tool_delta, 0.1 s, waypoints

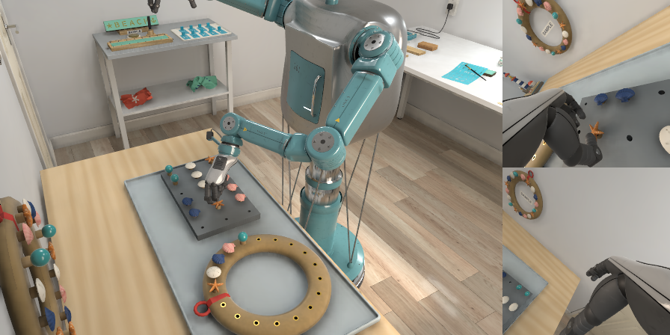R -225 285 1232, 0 100 0, -89 0 -45, 96, tips 15 -12 123, 21 106 124, 4 106 125. L -102 758 926, 0 100 -2, 38 2 93, 19, tips 16 -23 106, 17 -70 107, 6 -44 74. Base. Camera 820, 0 57 82, 100 0 0

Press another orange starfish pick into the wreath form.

R500500500500501500500 L500500515500500499496t500499500i500501500m500501500 B501501500
